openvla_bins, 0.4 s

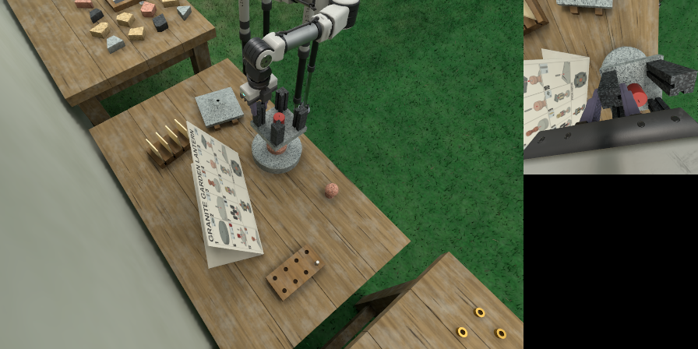R -9 -219 995, 0 46 89, 79 -54 28, 32. Base. Camera 1042, 0 -46 -89

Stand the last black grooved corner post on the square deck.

128 128 128 128 128 128 115 128 128 128
